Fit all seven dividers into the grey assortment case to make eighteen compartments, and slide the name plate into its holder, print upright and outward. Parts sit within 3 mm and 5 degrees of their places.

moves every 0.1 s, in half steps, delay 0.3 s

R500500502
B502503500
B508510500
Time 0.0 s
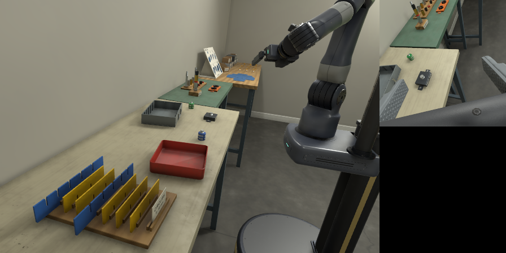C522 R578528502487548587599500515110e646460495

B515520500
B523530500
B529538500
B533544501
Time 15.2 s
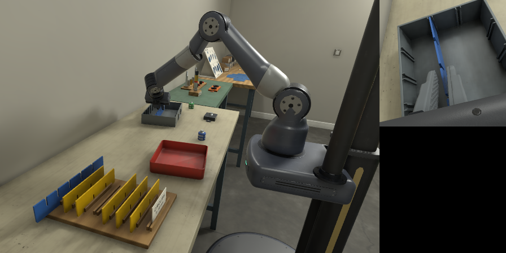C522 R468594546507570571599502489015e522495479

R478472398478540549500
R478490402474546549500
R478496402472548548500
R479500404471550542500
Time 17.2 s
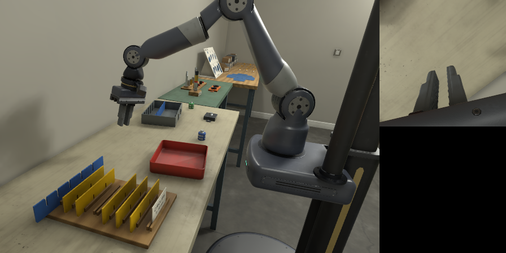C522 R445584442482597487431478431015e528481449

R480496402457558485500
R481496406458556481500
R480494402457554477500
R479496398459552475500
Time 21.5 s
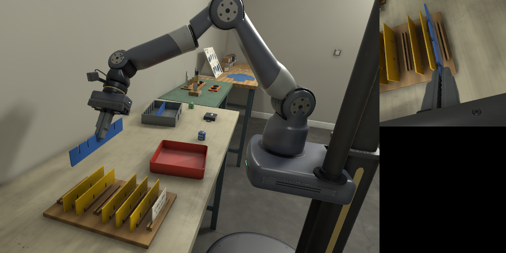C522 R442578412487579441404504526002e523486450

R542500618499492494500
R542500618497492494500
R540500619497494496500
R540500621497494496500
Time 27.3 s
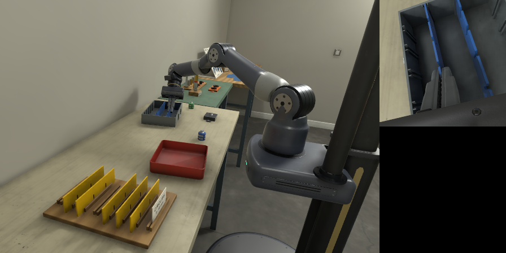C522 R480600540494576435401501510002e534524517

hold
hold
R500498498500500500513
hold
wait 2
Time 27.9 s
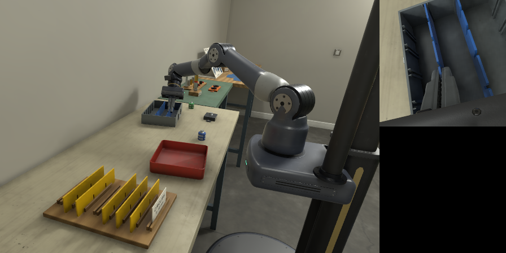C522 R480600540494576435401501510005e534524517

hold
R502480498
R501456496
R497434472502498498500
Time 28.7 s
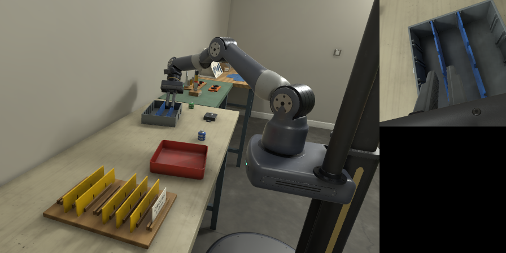C522 R478588534497577436400504509015e533513511

R476492380511500470500
R479498382513500471500
R477498384516498475500
R477498384518498478500
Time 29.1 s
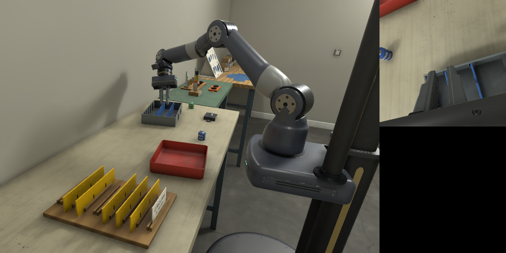C522 R473583505515580442404526510015e528501496

R475500383521498482500
R475500385522498486500
R473500387525496489500
R473498387525496493500
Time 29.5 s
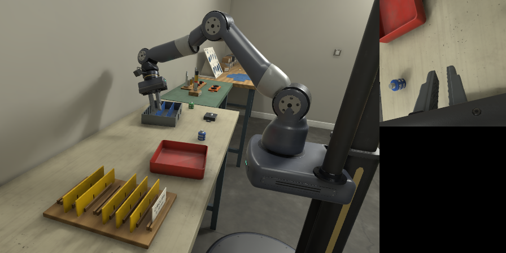C522 R468583483528583453408538512015e522496479

R473500387524498498500
R471500385525498502500
R469500386523498504500
R469500384522500508500
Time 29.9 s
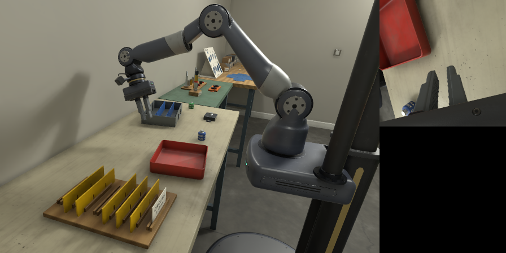C522 R462583458534589470410540517015e518493462

R469500386522502510500
R468498388521504513500
R465500384517504515500
R467500384516504520500
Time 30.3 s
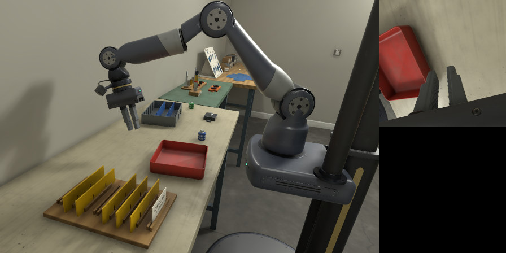C522 R456583433530594487408532524015e516494445

R466498382514506522500
R466498382508506523500
R465502384504504522500
R468506390502500520500
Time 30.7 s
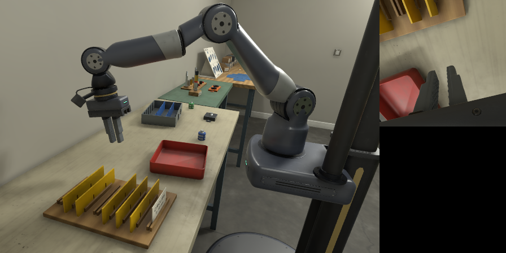C522 R448584407517599498406516530015e516497430

R471512397499496516500
R478516425498496511500
R488522453497496507500
R496518478
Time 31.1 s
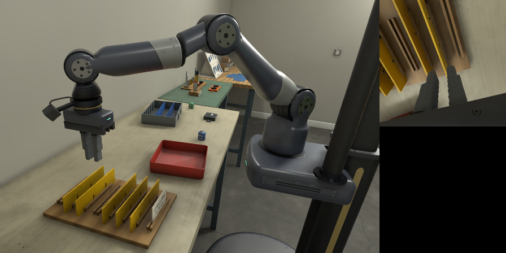C522 R440586380502600500405502530015e515505417

hold
hold
hold
hold
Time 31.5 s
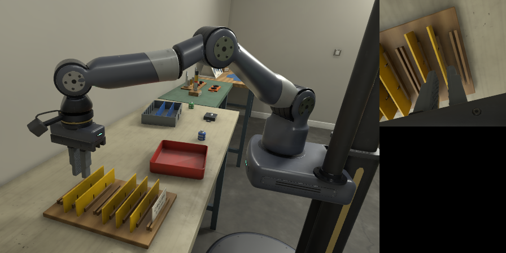C522 R439589376500600499404500529015e514510413

hold
R503498506
hold
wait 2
R504518501
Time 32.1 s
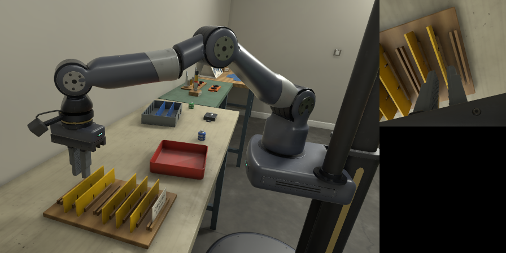C522 R439589376500600499404500529015e514510413

R506540501500498500500
R506546501
R504536499
R502522500
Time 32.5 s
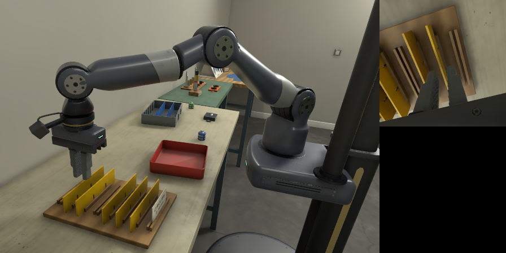C522 R440594376500600499404500529015e513511413

R502510502500500500485
hold
hold
hold
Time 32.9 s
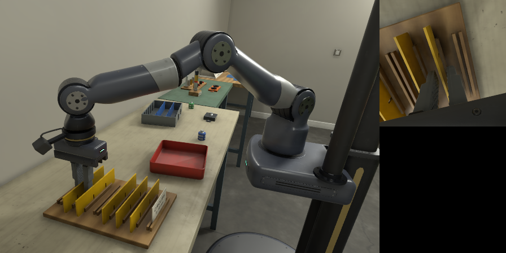C522 R440600376500600499404500528014e512513413

hold
hold
R502492502
R502468502
R503440506
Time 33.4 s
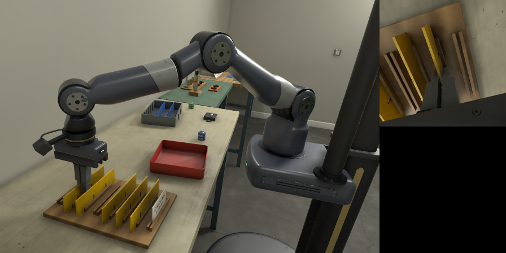C522 R440600376500600499404500528002e512513413

R509418527
R514414556500496498500
R523434591501488494500
R529464615502480489500
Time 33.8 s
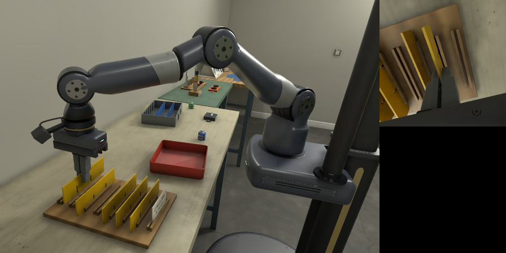C522 R440589378500600499404500528002e515507415

R531486626502468487500
R531494626502460487500
R531496628500456490500
R531498625498458490500
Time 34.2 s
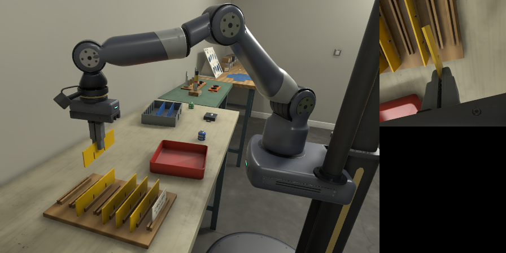C522 R445579401506600500401506514002e519495427

R531498625494458491500
R531498625492458491500
R531498626493458493500
R529500625493460495500
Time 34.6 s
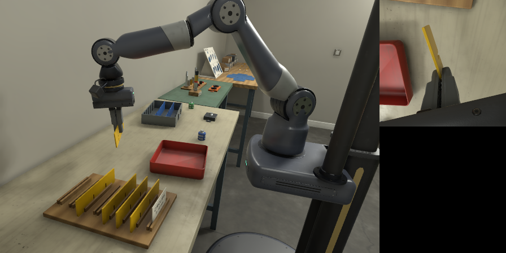C522 R451579428513599501403513481002e521488439

R529498625491460497500
R529498625490460500500
R529498627490460500500
R526498623490462502500
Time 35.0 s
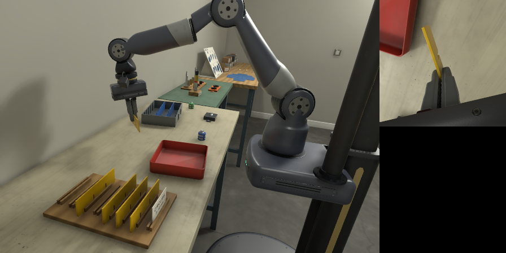C522 R456579455517599499413514452002e524485452

R526498623491462504500
R526498623493462505500
R527498625493460507500
R527500625494460509500
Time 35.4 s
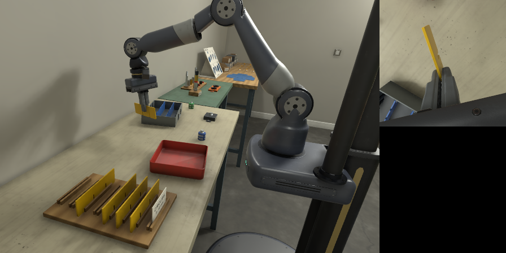C522 R462579482516599495430508429002e527485466

R526500623496460509500
R526500623500458510500
R524498624502458510500
R525498628502458510500
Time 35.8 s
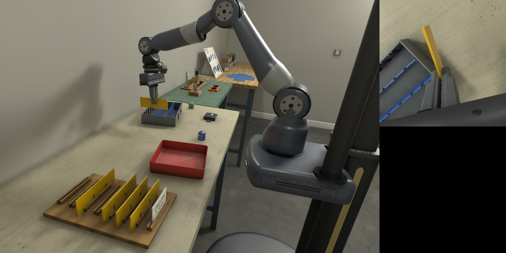C522 R467579513511599494458499409002e530487478

R525504626504462509500
R524508624506470511500
R523516614506484509500
R520524600505494505500
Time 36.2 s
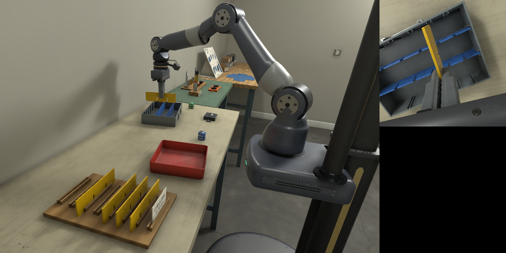C522 R471580538505600497483498401002e533492491

R514532565
R508534531502502500500
R504522509
R502506502
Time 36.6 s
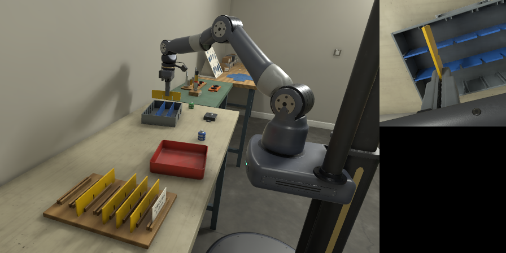C522 R475585559501600500491500400002e534501502

hold
hold
hold
hold
R501498496
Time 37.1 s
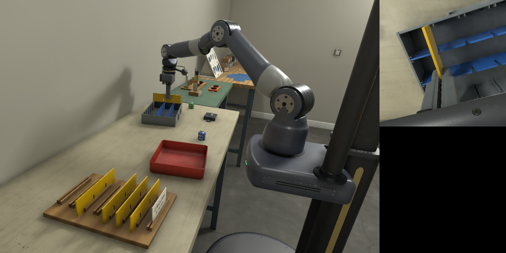C522 R475588560501600500490500401002e533503503

hold
hold
R502498498
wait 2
R502502500498500502500
R500508500
R500510500
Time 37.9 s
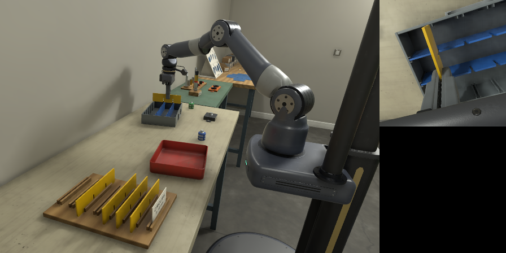C522 R475588559501600500490500401002e533502503

R500510498
R502510498
R502510498
R502510500
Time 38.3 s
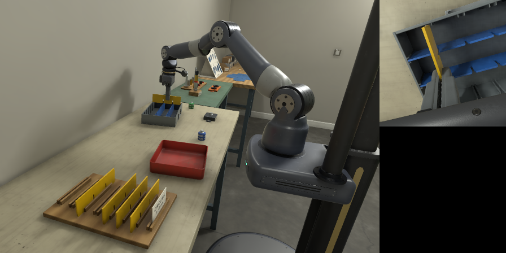C522 R475591560500600499490499401002e533503504

R502510500
R502510498
R502508498
R502508498
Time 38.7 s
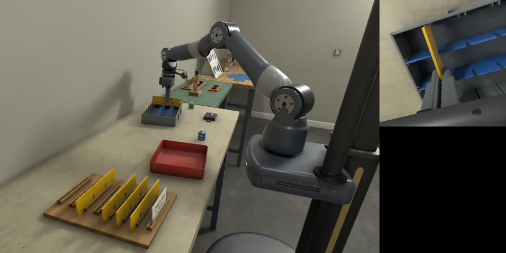C522 R475593560500600499490499401002e532504504

R502508498
R502510498
R502510498
R502510498
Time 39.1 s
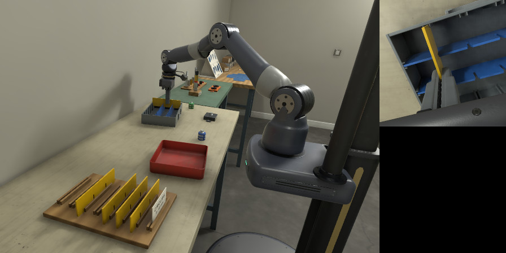C522 R475596560500600500490500401002e532505504

R502510498
R502510498
R502510498
R502510498
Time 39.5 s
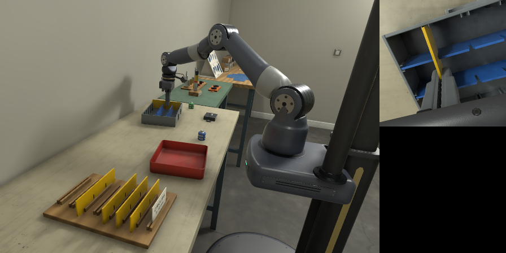C522 R475598560500600500490500401002e532506505

R502510498
R502508498
R502508498
R502508498
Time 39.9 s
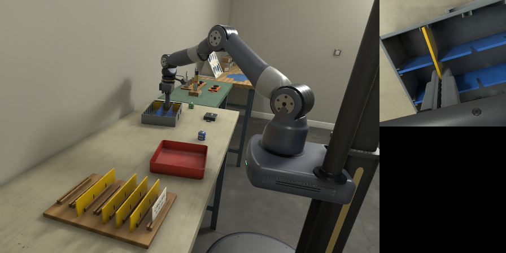C522 R475601560500600499490499401002e531507505

R502506498
hold
hold
R502498500
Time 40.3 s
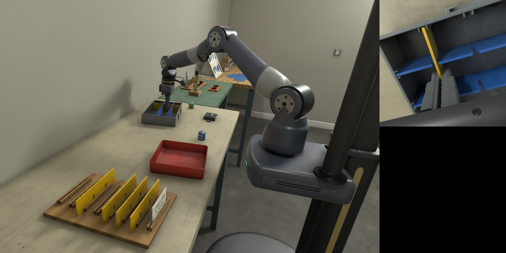C522 R475602560500600499490499401002e531508506

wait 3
R500498500500500500513
hold
R502498498
hold
R502490498
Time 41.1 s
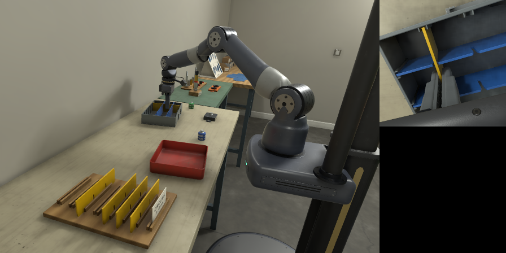C522 R475602560501600499490499401015e531508506

R502466498
R499442484500502502500
R493426448497504507500
R488430411493510507500
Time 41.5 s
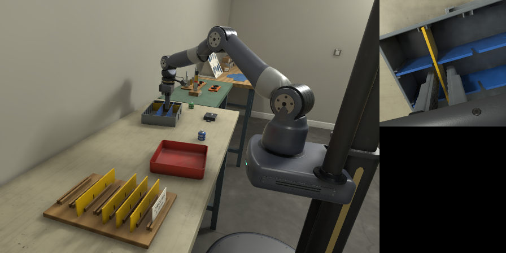C522 R475599559501600499490499401015e531507505

R483450385487522508500
R481474371481532508500
R479488363477538506500
R477494364474542505500
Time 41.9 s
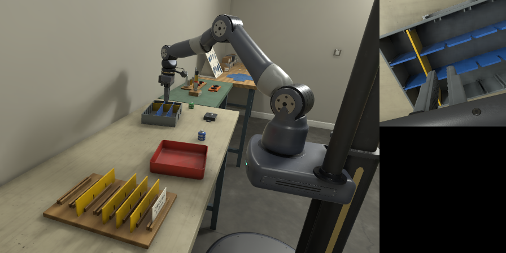C522 R472585543495600495481494402015e535493495

R480498365474544503500
R480498365474542501500
R479498363473542499500
R480498365473542497500
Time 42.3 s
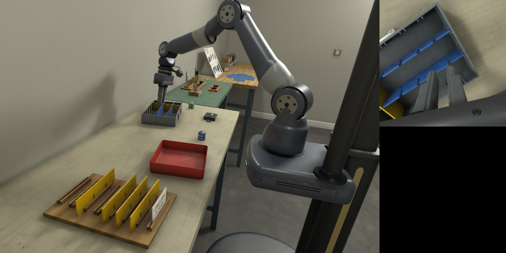C522 R468584517489598482457479412015e536484484

R480496367473542495500
R478496370472540493500
R478498368472538491500
R480498367472538489500
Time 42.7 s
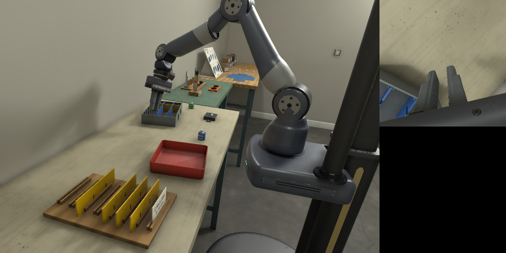C522 R464583488483593468431466436015e537479474

R480496365471538487500
R480496369473536485500
R480496369473536485500
R480496369472536483500
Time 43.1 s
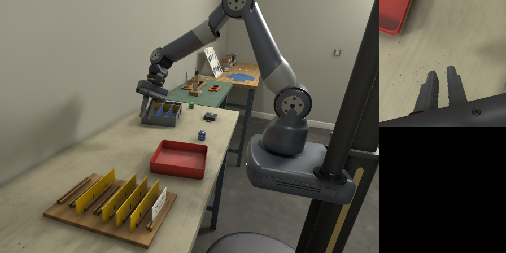C522 R460583459479587455414462467015e535478464

R480496369474534480500
R480496367474534480500
R478496370472534481500
R478496370472532479500
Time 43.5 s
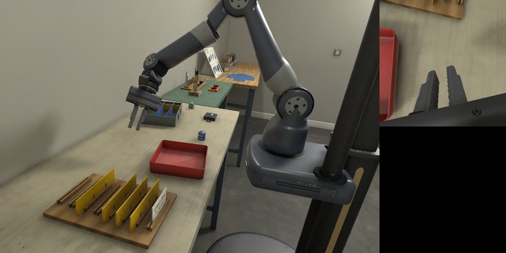C522 R456582430477580445404472498015e532478454

R479498372476526480500
R481502373479518484500
R482506379484508491500
R485514397491498496500
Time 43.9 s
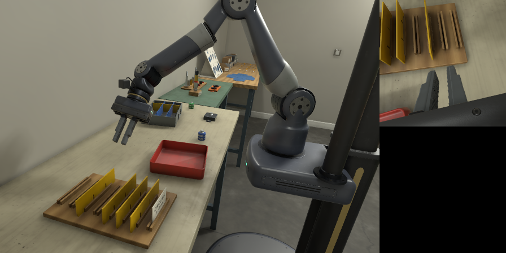C522 R451582398476572436404492528015e528482443

R489522431496494499500
R496524464
R499514486498498500500
hold
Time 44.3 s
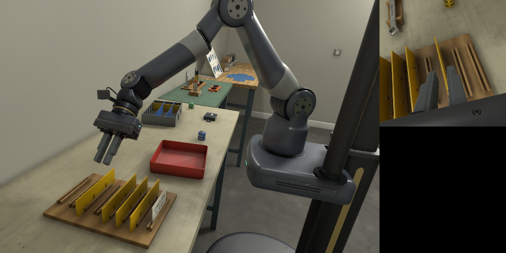C522 R448585376479569431404500530015e523488433

hold
hold
hold
R501498504
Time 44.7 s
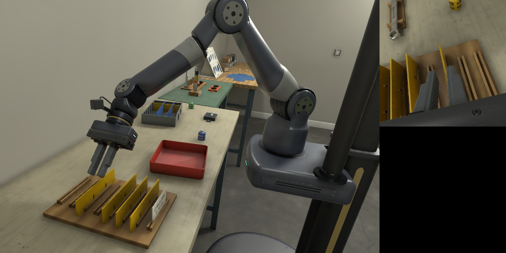C522 R448587374479568430404500529015e521490432

R501498506
hold
R503498504
hold
R502498502
R502504502
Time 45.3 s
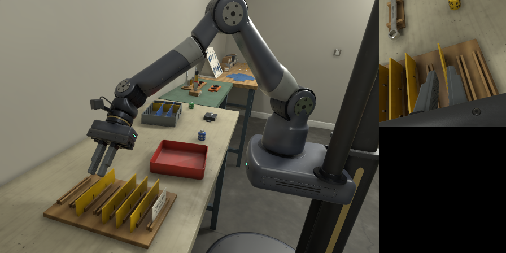C522 R448587375479568430404500529015e521490432

R502524502
R502540502
R502540500
R502532500500500500500
R502518502
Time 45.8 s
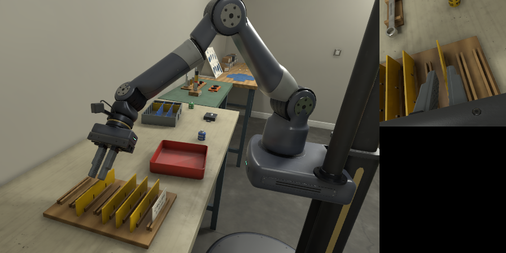C522 R448593375479568430404500529015e519492432

R502508502500500500485
hold
hold
hold
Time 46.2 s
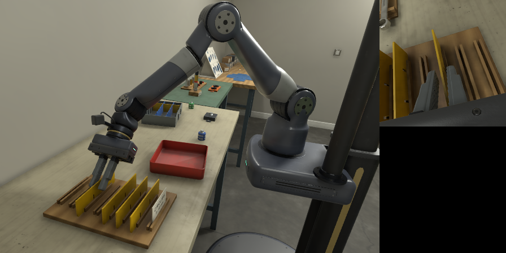C522 R448598375479569430404501529013e517495431

R502488502
R502462502
R504436509
R508418533500506502500
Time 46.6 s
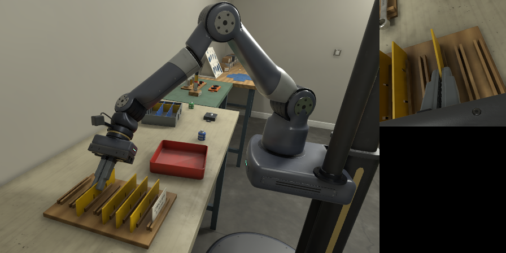C522 R448597375479569430404501529002e517495431

R511416563500512502500
R515440595500518498500
R517470617499524494500
R521488626501528494500
